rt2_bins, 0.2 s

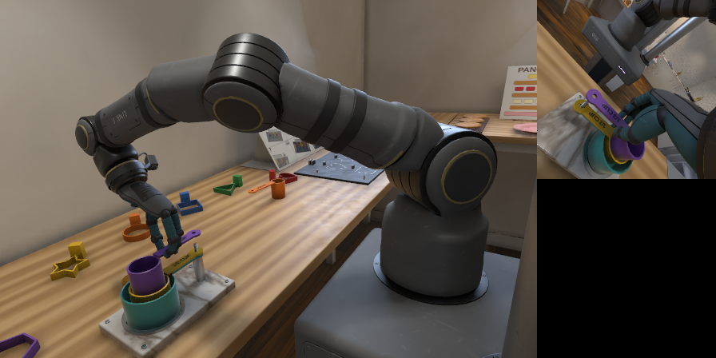R 424 176 976, -5 6 -100, -100 2 6, 13, tips 12 27 104, 20 52 105, 5 53 105. Base. Camera -19 465 1254, 57 -75 -33, -81 -58 -7

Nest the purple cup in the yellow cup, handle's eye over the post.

0 128 128 122 128 128 129 255 128 128 128 128 128 128 128 128 128 128 128 128
